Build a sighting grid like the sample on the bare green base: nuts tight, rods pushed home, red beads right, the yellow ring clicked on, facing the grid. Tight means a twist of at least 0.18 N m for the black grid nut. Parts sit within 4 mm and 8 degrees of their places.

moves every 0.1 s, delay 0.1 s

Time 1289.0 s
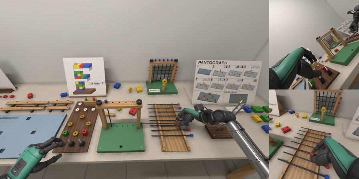C540 R562634341447585491502512599001t515536624i516559626m506545563r490543556l478542551e598597238 L427620300534566567469575442036t519484626i521433626m504433625r491467568l480467562e441594185 E500535

R456501500
R453500499
R452500498e476510505
R454499498e476510506
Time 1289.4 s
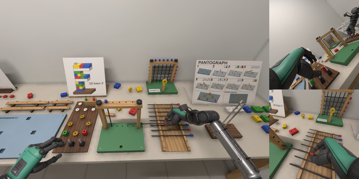C540 R545634341447584490501512599001t515536624i516559626m506545563r490543556l478542551e592600240 L427620300534566567469575442036t519484626i521433626m504433625r491467568l480467562e441594185 E500535

R461499499
R470499499
R480499500
R488499500
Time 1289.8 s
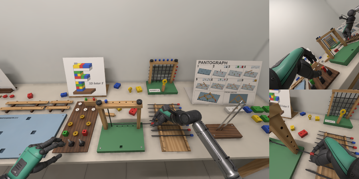C540 R529634341447584490501512599001t515536624i516559626m506545563r490543556l478542551e583604242 L427620300534566567469575442036t519484626i521433626m504433625r491467568l480467562e441594185 E500535

R494500500
hold
hold
hold
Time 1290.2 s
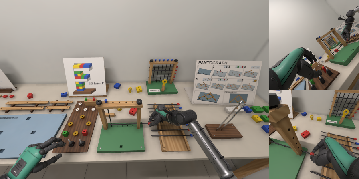C540 R525634341447584490501512599001t515536624i516559626m506545563r490543556l478542551e581604243 L427620300534566567469575442036t519484626i521433626m504433625r491467568l480467562e441594185 E500535

R498499499
R495499499
R492500499
R492500500
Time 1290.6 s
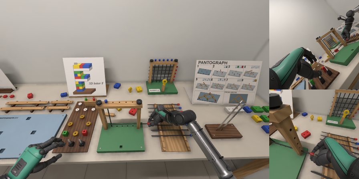C540 R524634341447584490501512599001t515536624i516559626m506545563r490543556l478542551e581604242 L427620300534566567469575442036t519484626i521433626m504433625r491467568l480467562e441594185 E500535

R493500500
R495499500
R496499500
R496499500
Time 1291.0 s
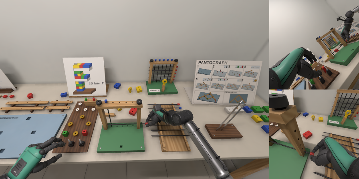C540 R521634341447584490501512599001t515536624i516559626m506545563r490543556l478542551e579605243 L427620300534566567469575442036t519484626i521433626m504433625r491467568l480467562e441594185 E500535

R497500500
R497500500
hold
hold
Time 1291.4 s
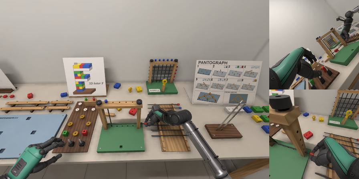C540 R520634341446584490501512599001t515536624i516559626m506545563r490543556l478542551e579605243 L427620300534566567469575442036t519484626i521433626m504433625r491467568l480467562e441594185 E500535

hold
R496500499
R492500499500499500500
R489500500
R489499500
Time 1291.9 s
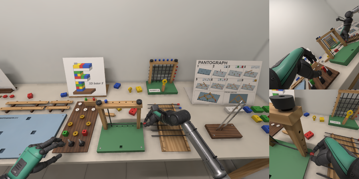C540 R518634340446584490501512599001t515536624i516559626m506545563r490543556l478542551e578605244 L427620300534566567469575442036t519484626i521433626m504433625r491467568l480467562e441594185 E500535

R491499500
R493500500
hold
hold
